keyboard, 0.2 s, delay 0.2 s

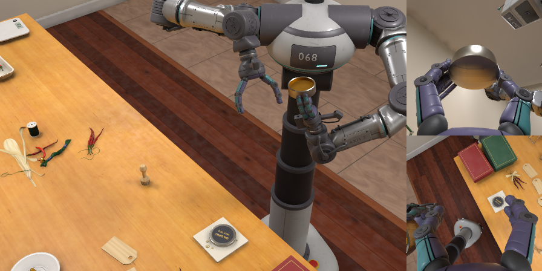R 95 628 829, 20 79 -57, -97 6 -25, 75, tips 0 -44 95, 8 42 97, -8 43 97. L 196 635 885, -34 -94 7, 17 1 99, 51, tips 0 31 96, 8 -31 97, -8 -31 97. Camera 994, -3 65 76, 100 4 0

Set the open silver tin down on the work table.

R> d30 r6 w23 i1 L> x15
